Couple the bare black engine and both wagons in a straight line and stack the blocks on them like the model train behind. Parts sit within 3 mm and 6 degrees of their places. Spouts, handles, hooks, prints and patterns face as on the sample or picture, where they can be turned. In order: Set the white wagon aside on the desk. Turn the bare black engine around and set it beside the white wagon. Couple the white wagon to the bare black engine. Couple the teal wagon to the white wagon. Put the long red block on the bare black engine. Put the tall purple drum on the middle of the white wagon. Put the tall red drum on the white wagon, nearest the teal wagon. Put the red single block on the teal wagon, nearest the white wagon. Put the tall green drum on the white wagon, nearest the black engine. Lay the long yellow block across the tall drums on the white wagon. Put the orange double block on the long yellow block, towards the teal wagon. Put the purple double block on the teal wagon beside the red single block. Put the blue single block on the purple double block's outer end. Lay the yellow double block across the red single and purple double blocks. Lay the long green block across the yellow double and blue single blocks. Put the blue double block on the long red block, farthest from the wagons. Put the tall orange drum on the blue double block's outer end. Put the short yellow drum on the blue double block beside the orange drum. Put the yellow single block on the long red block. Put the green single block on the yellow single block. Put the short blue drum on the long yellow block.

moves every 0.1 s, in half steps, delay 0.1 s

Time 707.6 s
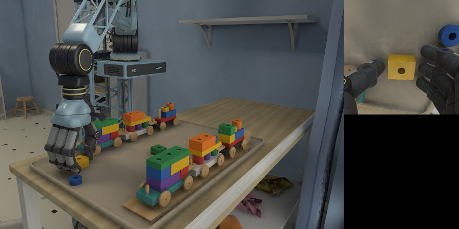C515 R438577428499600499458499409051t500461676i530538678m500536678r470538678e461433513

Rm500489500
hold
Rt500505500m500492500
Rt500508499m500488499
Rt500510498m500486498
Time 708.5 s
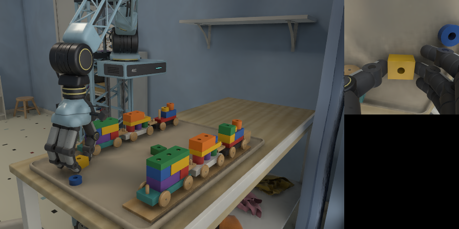C515 R438577428499600499458499409036t500468676i530538678m500528680r470538678e461432513

hold
R500486500
R500468500
R503432503
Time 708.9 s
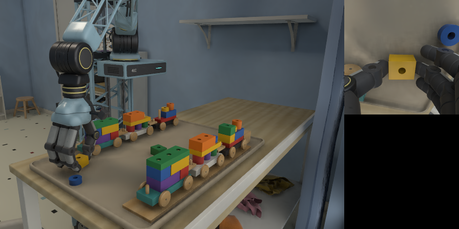C515 R438574428499600499458499409036t500469675i530538678m500529680r470538678e461431514

R508406512500496500500
R519386530500484500500
R531390553500470500500
R546416578502460501500
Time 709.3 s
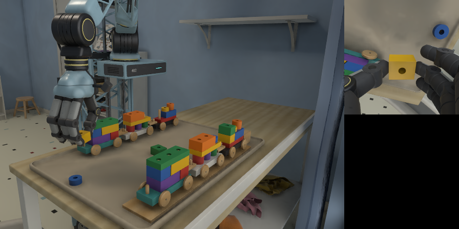C515 R441553434500600498468498405036t500469675i530538678m500529680r470538678e462415526

R559448599502452501500
R567480611502450501500
R569498616503450499500
R568508618504450500500
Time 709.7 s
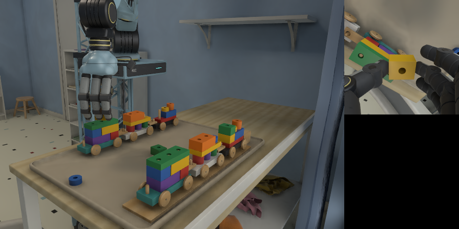C515 R454546456500600498503498400036t500469675i530538678m500529680r470538678e463399542

R570508619502450501500
R570508619502450501500
R570506619502450501500
R569508616503450499500
